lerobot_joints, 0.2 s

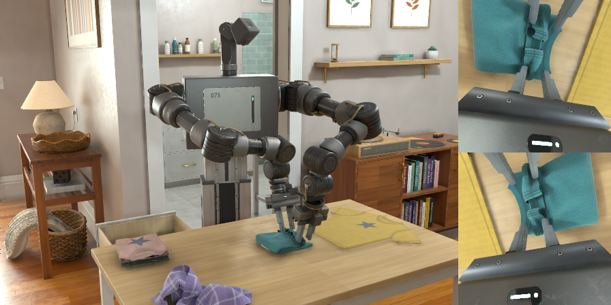R joints 71 -23 -104 87 -83 -36 2, 363 153 841, 31 11 -94, 33 -94 0, 30. L joints 83 25 -113 92 -66 12 -5, 454 187 837, -29 -11 -95, -33 94 -1, 31. Torso joints 781. Base. Camera 1910 -262 1445, -97 13 -21, 14 99 -1
{"right_j1.pos": 70.9, "right_j2.pos": -23.3, "right_j3.pos": -104.3, "right_j4.pos": 87.1, "right_j5.pos": -83.1, "right_j6.pos": -36.2, "right_j7.pos": 2.3, "right_grip.pos": 28, "left_j1.pos": 83.5, "left_j2.pos": 25.3, "left_j3.pos": -112.6, "left_j4.pos": 91.7, "left_j5.pos": -65.8, "left_j6.pos": 11.5, "left_j7.pos": -4.6, "left_grip.pos": 28, "t1.pos": 781.2, "forward.pos": 0.0, "left.pos": 0.0, "turn_left.pos": 0.0}

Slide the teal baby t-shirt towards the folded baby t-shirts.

{"right_j1.pos": 71.7, "right_j2.pos": -23.4, "right_j3.pos": -103.6, "right_j4.pos": 87.9, "right_j5.pos": -84.1, "right_j6.pos": -35.6, "right_j7.pos": 3.3, "right_grip.pos": 28, "left_j1.pos": 84.4, "left_j2.pos": 26.0, "left_j3.pos": -112.2, "left_j4.pos": 92.9, "left_j5.pos": -66.5, "left_j6.pos": 11.9, "left_j7.pos": -4.1, "left_grip.pos": 28, "t1.pos": 781.3, "forward.pos": 0.1, "left.pos": 0.0, "turn_left.pos": 0.0}
